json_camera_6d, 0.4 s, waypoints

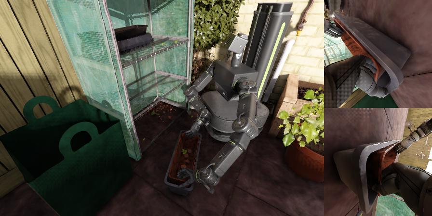R 191 202 1158, -68 47 56, -16 66 -73, 0, tips 13 35 104, 17 47 105, 4 44 105, -10 39 102, -23 43 92. L 108 414 870, -77 59 22, -9 24 -97, 48, tips 11 -7 104, 18 -68 105, 3 -68 105, -10 -69 102, -23 -68 92. Camera 962, -4 -82 -57
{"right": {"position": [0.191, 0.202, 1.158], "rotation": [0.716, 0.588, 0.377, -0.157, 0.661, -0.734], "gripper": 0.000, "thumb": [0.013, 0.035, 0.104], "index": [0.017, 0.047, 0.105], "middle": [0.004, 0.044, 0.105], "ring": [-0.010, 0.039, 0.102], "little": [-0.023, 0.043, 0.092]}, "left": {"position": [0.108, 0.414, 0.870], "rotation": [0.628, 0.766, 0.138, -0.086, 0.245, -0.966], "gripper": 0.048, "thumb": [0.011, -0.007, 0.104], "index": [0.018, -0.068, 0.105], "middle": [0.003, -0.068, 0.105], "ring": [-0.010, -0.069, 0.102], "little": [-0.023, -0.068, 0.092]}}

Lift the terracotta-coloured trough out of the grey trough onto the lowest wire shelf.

{"right": {"position": [0.192, 0.201, 1.160], "rotation": [0.718, 0.586, 0.376, -0.159, 0.664, -0.731], "gripper": 0.000, "thumb": [0.010, 0.050, 0.097], "index": [0.017, 0.039, 0.102], "middle": [0.004, 0.038, 0.102], "ring": [-0.011, 0.038, 0.101], "little": [-0.023, 0.044, 0.092]}, "left": {"position": [0.110, 0.404, 0.872], "rotation": [0.623, 0.767, 0.156, -0.128, 0.297, -0.946], "gripper": 0.029, "thumb": [0.014, -0.016, 0.104], "index": [0.018, -0.058, 0.105], "middle": [0.003, -0.061, 0.105], "ring": [-0.010, -0.059, 0.102], "little": [-0.023, -0.061, 0.091]}}
